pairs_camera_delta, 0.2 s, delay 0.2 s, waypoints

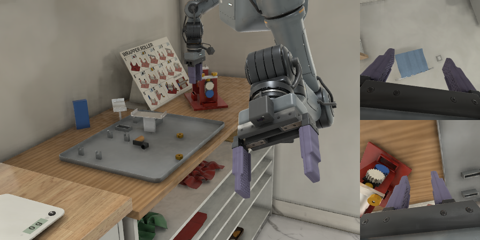R 67 -174 1822, 4 94 35, -54 32 -78, 42. L 132 82 591, -9 80 -59, 79 -30 -53, 94. Base. Camera 1499, -4 -93 -35

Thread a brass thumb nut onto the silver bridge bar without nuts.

R: position x=-16 y=+42 z=-45 rotation rx=-0.6 ry=-15.5 rz=-5.6 | L: position x=+0 y=+1 z=+0 | base forward=+0 left=+0 turn_left=+0.0
